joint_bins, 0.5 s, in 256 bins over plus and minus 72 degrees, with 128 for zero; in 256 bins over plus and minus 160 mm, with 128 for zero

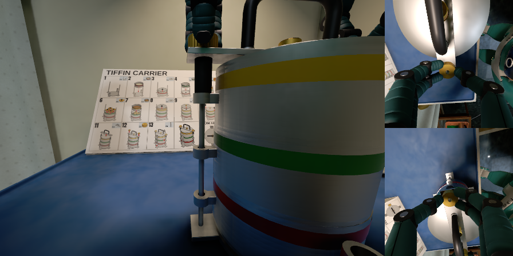R joints 133 65 -78 115 -61 92 68, 393 -104 217, 1 0 -100, -98 -21 -1, 16, tips 0 -17 145, 12 16 146, -12 17 147. L joints 126 55 -62 122 -62 97 -68, 328 56 217, 1 0 -100, -98 -21 -1, 16, tips 0 17 145, 12 -17 146, -12 -16 146. Torso joints 417. Base. Head 16 11. Camera 190 26 154, 94 28 -18, 28 -96 0

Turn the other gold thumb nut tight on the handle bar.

128 128 128 128 128 128 128 64 128 111 133 128 142 131 128 145 132 128 128 128 128 128 128 128 55 128 146 134 128 113 132 128 114 132 128 128 128 128 128 128
